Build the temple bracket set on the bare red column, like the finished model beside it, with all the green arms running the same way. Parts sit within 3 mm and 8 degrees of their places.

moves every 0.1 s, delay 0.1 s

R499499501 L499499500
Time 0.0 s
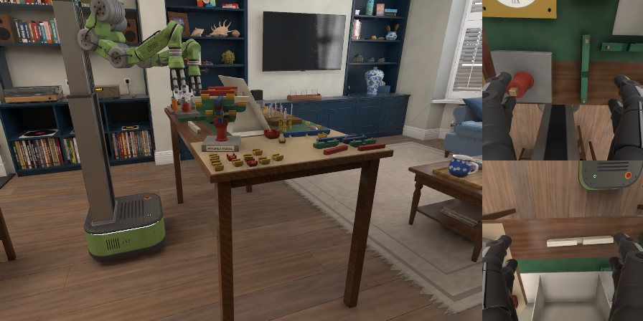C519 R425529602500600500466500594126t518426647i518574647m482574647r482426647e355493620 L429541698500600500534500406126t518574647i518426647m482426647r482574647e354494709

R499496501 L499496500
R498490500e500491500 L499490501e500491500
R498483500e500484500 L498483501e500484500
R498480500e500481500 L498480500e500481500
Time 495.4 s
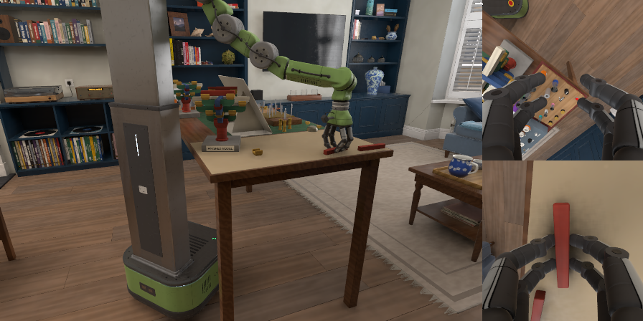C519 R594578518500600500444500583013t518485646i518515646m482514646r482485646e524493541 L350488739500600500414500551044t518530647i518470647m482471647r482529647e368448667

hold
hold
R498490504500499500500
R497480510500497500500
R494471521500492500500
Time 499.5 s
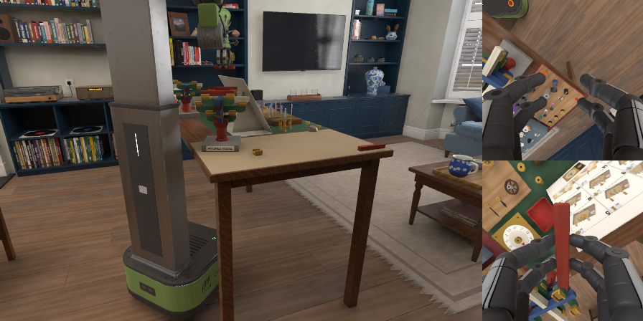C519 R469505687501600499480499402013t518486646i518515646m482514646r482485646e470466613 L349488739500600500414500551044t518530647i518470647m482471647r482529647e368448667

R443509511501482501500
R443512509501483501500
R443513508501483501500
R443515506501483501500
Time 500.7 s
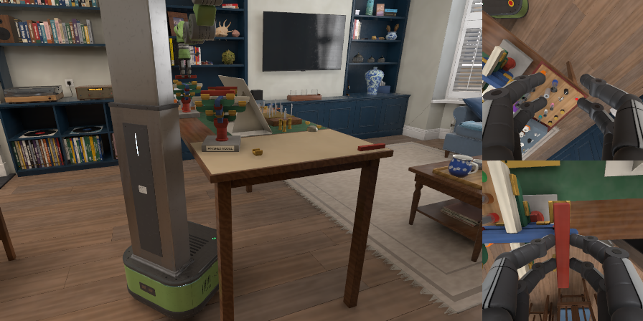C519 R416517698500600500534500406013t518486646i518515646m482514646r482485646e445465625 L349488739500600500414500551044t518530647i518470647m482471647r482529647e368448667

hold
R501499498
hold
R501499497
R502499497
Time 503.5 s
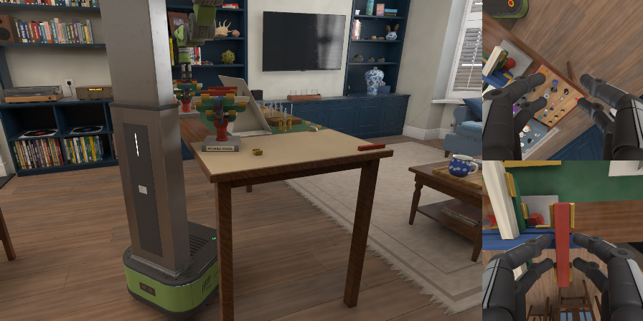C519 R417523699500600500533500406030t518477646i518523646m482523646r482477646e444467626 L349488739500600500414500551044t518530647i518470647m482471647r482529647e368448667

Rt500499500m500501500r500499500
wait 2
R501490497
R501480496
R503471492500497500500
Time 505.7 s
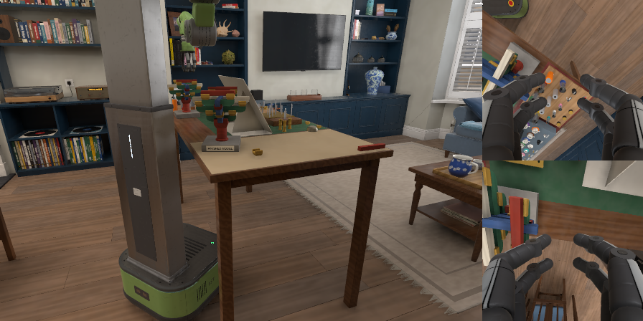C519 R428508674501600500548500412028t518478647i518522647m482522647r482478646e449465601 L360488732500600500418500558044t518530647i518470647m482471647r482529647e373448658

B450487456
B445486451
B440486447
B436485443
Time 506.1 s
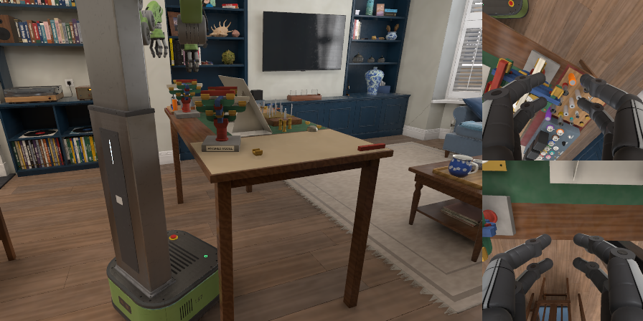C519 R437508648500600500535500406028t518478647i518522647m482522647r482478646e447465573 L378488715500600500427500569044t518530647i518470647m482471647r482529647e380448640

B433484441
B432484439
B431484439
B431484439
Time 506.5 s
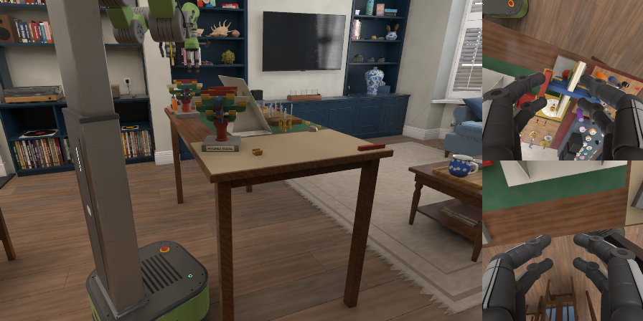C519 R442508613500600500517500402028t518478647i518522647m482522647r482478646e439465539 L397488690500600500441500581044t518530647i518470647m482471647r482529647e386448617

B434484441
B437485444
B440486447
B445487451
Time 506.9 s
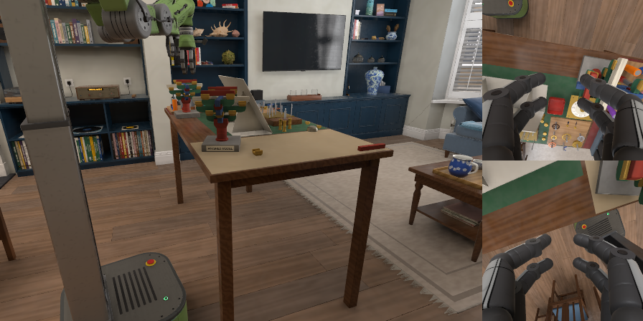C519 R442508585500600500502500400028t518478647i518522647m482522647r482478646e430465515 L409488668500600500454500589044t518530647i518470647m482471647r482529647e387448600

B451488456
B457489462
B465490468
B473492475
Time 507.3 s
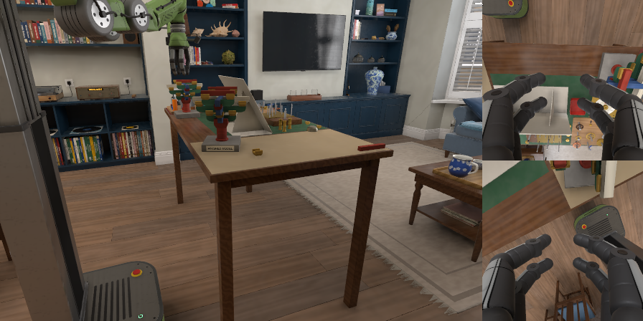C519 R438508559501600500488500401028t518478647i518522647m482522647r482478646e414465489 L417488646500600500467500594044t518530647i518470647m482471647r482529647e385448579

B480495482
B489497490
hold
hold
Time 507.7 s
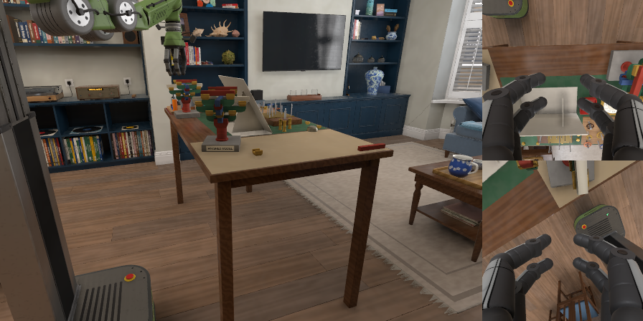C519 R437508553501600500485500401028t518478647i518522647m482522647r482478646e411465483 L418488640500600500470500595044t518530647i518470647m482471647r482529647e385448575

hold
hold
hold
hold
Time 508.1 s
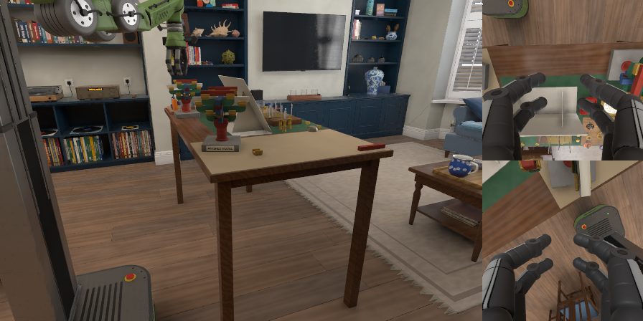C519 R438508554500600499485500401028t518478647i518522647m482522647r482478646e410465483 L419489641500600500470500595044t518530647i518470647m482471647r482529647e385448575

hold
hold
hold
hold
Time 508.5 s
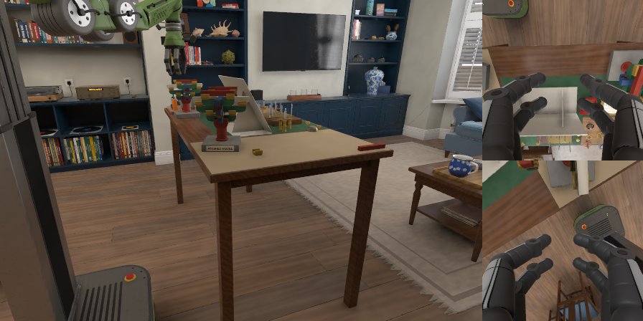C519 R437508553500600500485500401028t518478647i518522647m482522647r482478646e410465483 L419488640500600500470500595044t518530647i518470647m482471647r482529647e385448575

B500499501
B501496504
B502491509
B503484514
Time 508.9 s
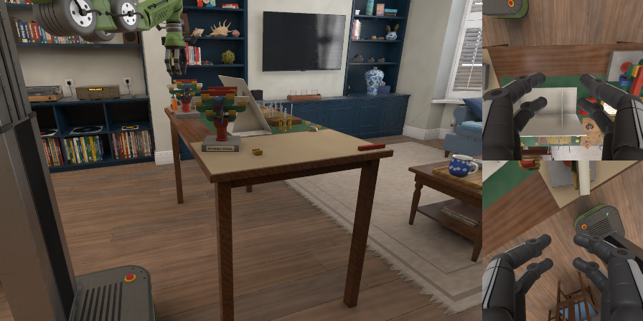C519 R437508554500600499486499401028t518478647i518522647m482522647r482478646e411465483 L418488641500600500469500595044t518530647i518470647m482471647r482529647e384448574

B504478520
B505473525
B506468530
B507463535
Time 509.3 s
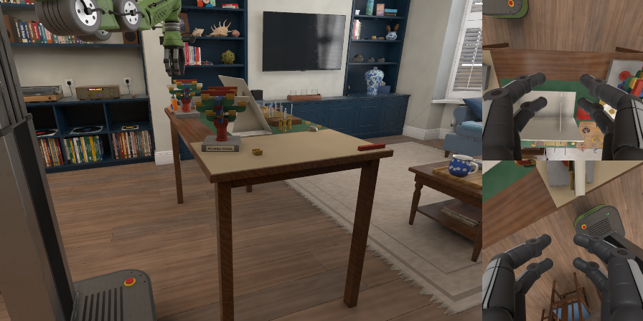C519 R436508550500600500492500400028t518478647i518522647m482522647r482478646e414465478 L412488635500600500463500593044t518530647i518470647m482471647r482529647e383448568

B509459540
B510454544
B511450548
B512446552
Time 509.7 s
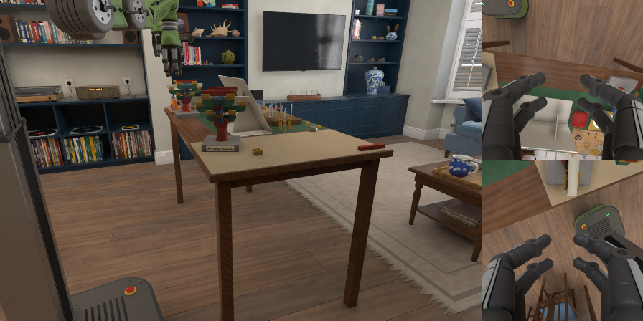C519 R435508543501600500507500400028t518478647i518522647m482522647r482478646e425465468 L399488624500600500450500587044t518530647i518470647m482471647r482529647e380448552

B513442555
B513438558
B514436561
R500499498 B516433564
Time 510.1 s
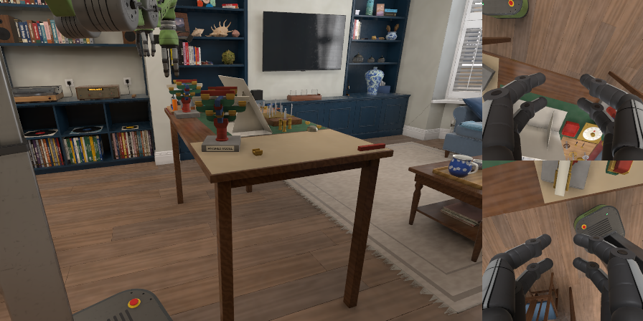C519 R436508534501600500522500402028t518478647i518522647m482522647r482478646e434465460 L387488609500600500438500578044t518530647i518470647m482471647r482529647e379448538

B516432566
B516430567
B517429568
B517428569
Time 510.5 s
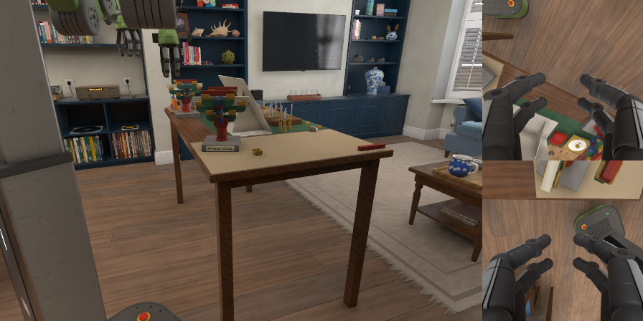C519 R438508523501600500543500410028t518478647i518522647m482522647r482478646e456465450 L374488585500600500422500562044t518530647i518470647m482471647r482529647e383448511

L501499498 B517428569
B517428569
B517429568
B516430567
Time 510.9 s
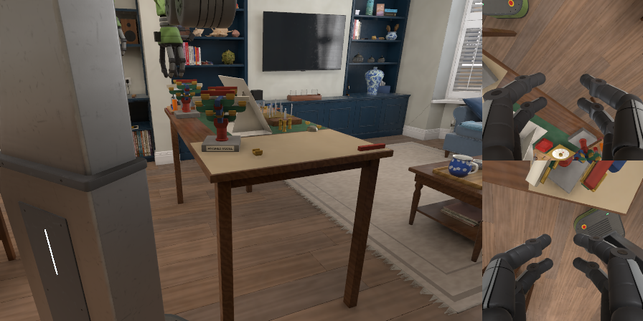C519 R443508514501600500559500419028t518478647i518522647m482522647r482478646e470465446 L368488563500600500412500547044t518530647i518470647m482471647r482529647e389448495

B516431566
B516433565
B515435562
B514438559
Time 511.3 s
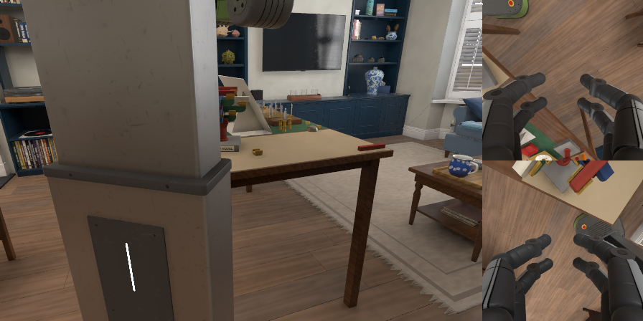C519 R449508505501600500575500434028t518478647i518522647m482522647r482478646e494465445 L366488537500600500404500526044t518530647i518470647m482471647r482529647e403448473

B513441556
B512445553
B511448550
B510453545
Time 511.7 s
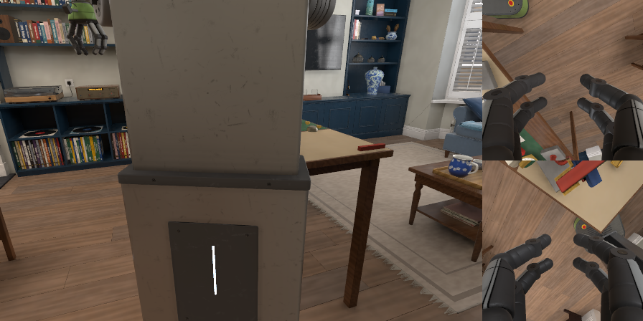C519 R456508499500600500585500447028t518478647i518522647m482522647r482478646e509465447 L368488517500600500401500510044t518530647i518470647m482471647r482529647e415449460

B509457541
B508462536
B507467532
B506472527
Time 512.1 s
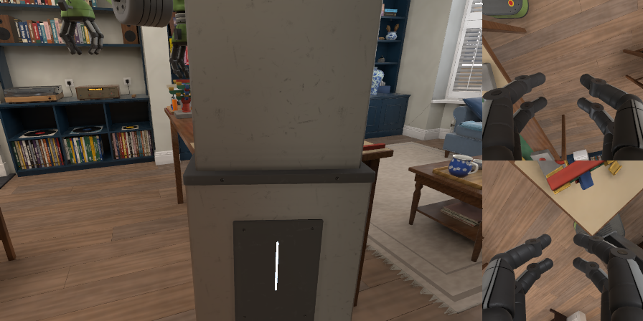C519 R461508496500600500590500457028t518478647i518522647m482522647r482478646e520465450 L372488504500600500400500499044t518530647i518470647m482471647r482529647e425449452

B504477521
B503483516
B502489511
B501494506
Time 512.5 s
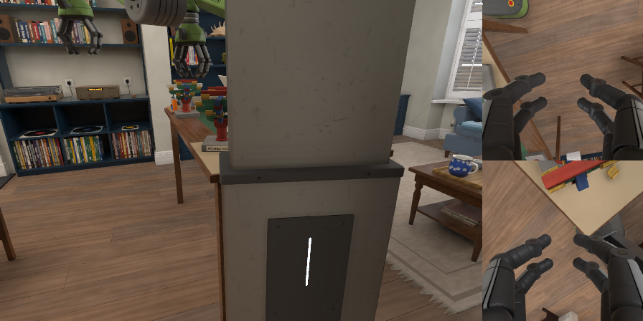C519 R463508495500600500592500462028t518478647i518522647m482522647r482478646e524465452 L374488498500600500400500494044t518530647i518470647m482471647r482529647e429449449

hold
hold
hold
hold
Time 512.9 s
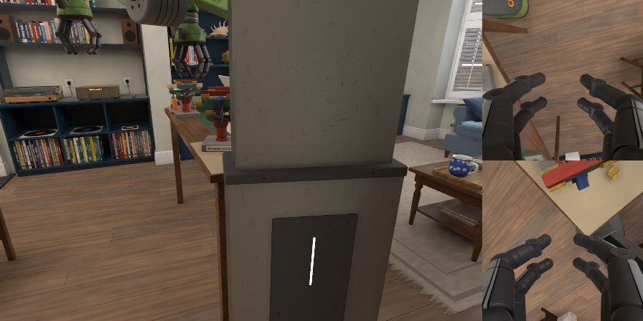C519 R462508495501600500593500462028t518478647i518522647m482522647r482478646e525465452 L373488497500600500400500494044t518530647i518470647m482471647r482529647e430448449

hold
R514502501500502500500
R526506504500503500500
R539511506500505500500
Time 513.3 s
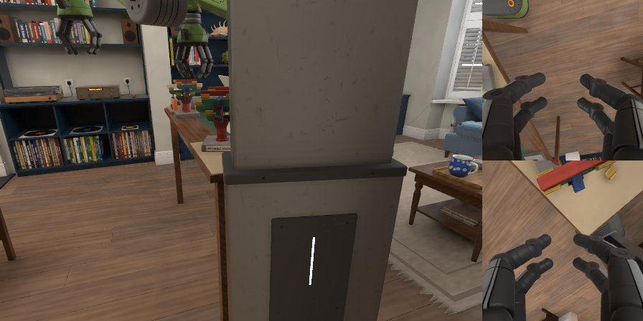C519 R466509495501600500592500460028t518478647i518522647m482522647r482478646e526465452 L374488498500600500400500494044t518530647i518470647m482471647r482529647e430448449

R548514508500506500500
R554516510500507500500
R556516510500507500500
R556517510500508499500
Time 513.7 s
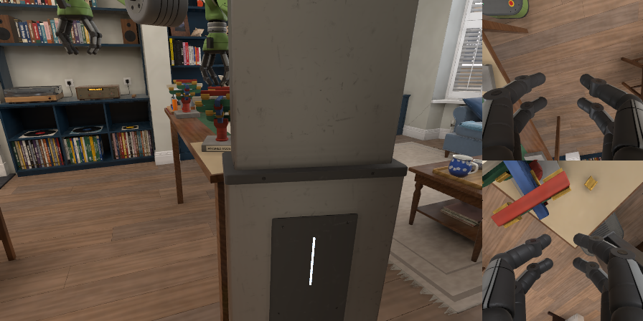C519 R490516499499600501587501451028t518478647i518522647m482522647r482478646e544475447 L374488498500600500400500494044t518530647i518470647m482471647r482529647e430448449

R556518511499508499500
R556519511499508499500
R555519511500508499500
R555519512500507499500
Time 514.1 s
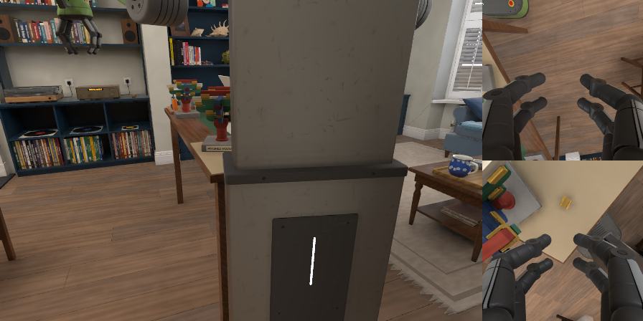C519 R513524503500600500581500441028t518478647i518522647m482522647r482478646e558482442 L374488498500600500400500494044t518530647i518470647m482471647r482529647e430448449

R556520512500507499500
R556520512500508500500
R555520512500508500500
R554520513500507499500
